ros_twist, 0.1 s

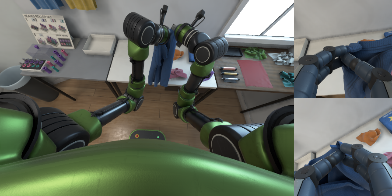R 591 -130 1294, 89 0 -45, -21 -89 -41, 0, tips 0 -6 145, 12 4 147, -12 5 145. L 591 -27 1293, 89 0 -45, -11 -97 -23, 0, tips 0 5 144, 12 -3 146, -12 -5 146. Base. Head 3 66. Camera 94 2 1600, 40 2 -91, 5 -100 0

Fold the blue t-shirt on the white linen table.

right_twist: {linear: {x: -0.010, y: 0.091, z: -0.127}, angular: {x: 0.00, y: 0.00, z: 0.00}}
right_gripper: {position: 0.000}
right_thumb: {thumb_x: 0.000, thumb_y: 0.000, thumb_z: 0.000}
right_index: {index_x: 0.000, index_y: 0.000, index_z: 0.000}
right_middle: {middle_x: 0.000, middle_y: 0.000, middle_z: 0.000}
left_twist: {linear: {x: -0.011, y: 0.092, z: -0.120}, angular: {x: 0.00, y: 0.00, z: 0.00}}
left_gripper: {position: 0.000}
left_thumb: {thumb_x: 0.000, thumb_y: 0.000, thumb_z: 0.000}
left_index: {index_x: 0.000, index_y: 0.000, index_z: 0.000}
left_middle: {middle_x: 0.000, middle_y: 0.000, middle_z: 0.000}
cmd_vel: {linear: {x: 0.000, y: 0.000}, angular: {z: 0.00}}
head: {pan: 0.00, tilt: 0.00}
